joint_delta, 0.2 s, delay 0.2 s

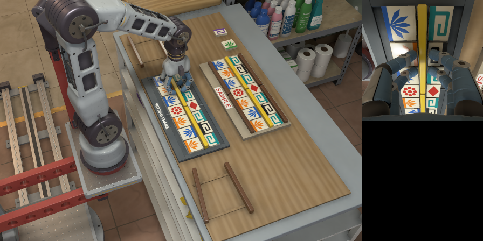R joints -15 -6 134 1 52 13, 627 81 43, 0 1 -100, 100 2 0, 20, tips 18 -17 147, 18 18 147, -18 18 147, -18 -17 147. Torso joints 245. Base. Camera 245 -946 1165, 23 60 -77, 93 -36 0

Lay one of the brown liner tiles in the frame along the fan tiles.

R490488486500526511499t500500500i500500500m500500500r500499500 B500500500
